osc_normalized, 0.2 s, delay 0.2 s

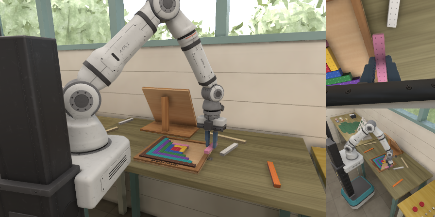R 340 -406 69, 0 -1 -100, -34 -94 1, 19. Base. Camera -539 -412 440, 94 23 -24, 23 -97 -2

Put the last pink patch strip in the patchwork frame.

[0.076, 0.191, -0.023, 0.003, 0.014, 0.071, 1.00, 0.000, 0.000, 0.000]
